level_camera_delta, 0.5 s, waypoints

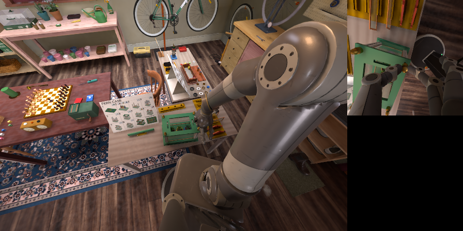R 179 718 346, 1 100 -1, 39 -1 -92, 11, tips 0 -19 175, 30 95 176, 0 15 177, -30 107 171. Base. Head 16 58. Camera 946, 0 85 52, 100 0 0

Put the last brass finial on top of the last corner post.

R500509501501500500489t500510497i500501500m500485494r500501499 B500500500 E499500
